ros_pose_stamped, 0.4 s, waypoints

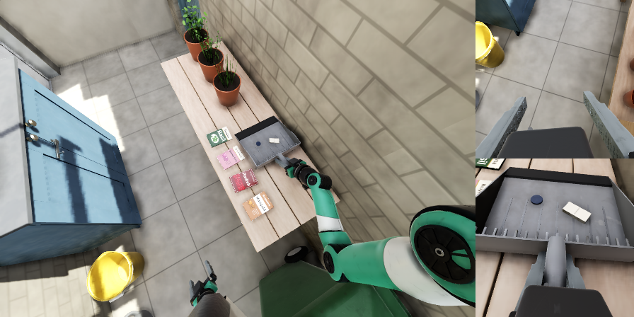R 264 -392 842, 65 -26 -71, -38 -93 0, 22. L 238 200 773, 48 0 -88, 0 -100 0, 80. Base. Camera 236 -43 1592, 23 -28 -93, -77 -64 0
right_pose: {position: {x: 0.2639, y: -0.3917, z: 0.8416}, orientation: {x: 0.908, y: -0.177, z: 0.374, w: 0.073}}
right_gripper: {position: 0.0218}
left_pose: {position: {x: 0.2380, y: 0.1997, z: 0.7731}, orientation: {x: -0.969, y: 0.000, z: -0.247, w: 0.000}}
left_gripper: {position: 0.0800}
base: {forward: 0.0000, left: 0.0000, turn_left: 0.000}

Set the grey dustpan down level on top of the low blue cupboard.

right_pose: {position: {x: 0.2639, y: -0.3915, z: 0.8485}, orientation: {x: 0.906, y: -0.175, z: 0.377, w: 0.074}}
right_gripper: {position: 0.0003}
left_pose: {position: {x: 0.2380, y: 0.1996, z: 0.7731}, orientation: {x: -0.969, y: 0.000, z: -0.247, w: 0.000}}
base: {forward: 0.0002, left: 0.0000, turn_left: 0.000}
